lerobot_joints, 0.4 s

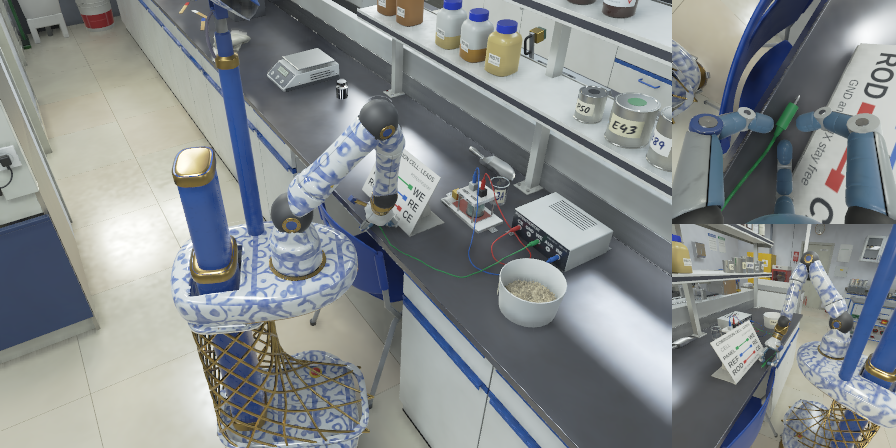R joints 3 37 29 141 106 18 -119, 314 261 838, -3 58 -81, 84 45 30, 28, tips 0 -21 131, 20 12 133, -19 12 132. Torso joints 537. Base. Camera 118 -1221 2022, 3 78 -62, 100 -8 -5
{"j1.pos": 2.9, "j2.pos": 37.0, "j3.pos": 28.6, "j4.pos": 140.7, "j5.pos": 105.8, "j6.pos": 17.9, "j7.pos": -119.1, "grip.pos": 20, "thumb_x.pos": 0.0, "thumb_y.pos": -21.4, "thumb_z.pos": 131.3, "index_x.pos": 20.0, "index_y.pos": 11.7, "index_z.pos": 132.5, "middle_x.pos": -18.7, "middle_y.pos": 11.7, "middle_z.pos": 131.6, "t1.pos": 536.6, "forward.pos": 0.0, "left.pos": 0.0, "turn_left.pos": 0.0}

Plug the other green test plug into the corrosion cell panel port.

{"j1.pos": 1.5, "j2.pos": 38.2, "j3.pos": 27.4, "j4.pos": 140.2, "j5.pos": 108.2, "j6.pos": 18.4, "j7.pos": -121.4, "grip.pos": 12, "thumb_x.pos": 0.0, "thumb_y.pos": -16.7, "thumb_z.pos": 132.6, "index_x.pos": 14.0, "index_y.pos": 7.8, "index_z.pos": 132.6, "middle_x.pos": -14.0, "middle_y.pos": 8.0, "middle_z.pos": 132.6, "t1.pos": 535.9, "forward.pos": 0.0, "left.pos": 0.0, "turn_left.pos": 0.0}
